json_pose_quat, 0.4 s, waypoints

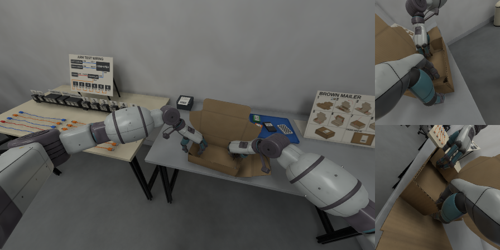R 709 -131 26, 34 -6 -94, 25 97 3, 0, tips 22 46 153, 29 64 154, 6 63 153. L 660 102 58, 0 1 -100, -16 99 1, 54, tips 22 -23 153, 29 -94 154, 6 -101 154. Base. Camera 201 20 655, 73 18 -66, 24 -97 0
{"right": {"position": [0.709, -0.131, 0.026], "rotation": [0.176, 0.125, 0.976, -0.009], "gripper": 0.000, "thumb": [0.022, 0.046, 0.153], "index": [0.029, 0.064, 0.154], "middle": [0.006, 0.063, 0.153]}, "left": {"position": [0.660, 0.102, 0.058], "rotation": [0.002, -0.078, 0.997, 0.003], "gripper": 0.054, "thumb": [0.022, -0.023, 0.153], "index": [0.029, -0.094, 0.154], "middle": [0.006, -0.101, 0.154]}, "base": [0.000, 0.000, 0.000]}

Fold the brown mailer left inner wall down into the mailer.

{"right": {"position": [0.708, -0.130, 0.011], "rotation": [0.171, 0.122, 0.978, -0.011], "gripper": 0.001, "thumb": [0.023, 0.064, 0.148], "index": [0.029, 0.055, 0.150], "middle": [0.007, 0.062, 0.152]}, "left": {"position": [0.701, 0.094, 0.030], "rotation": [-0.002, 0.065, 0.997, 0.035], "gripper": 0.046, "thumb": [0.022, -0.027, 0.152], "index": [0.030, -0.092, 0.154], "middle": [0.006, -0.095, 0.154]}}
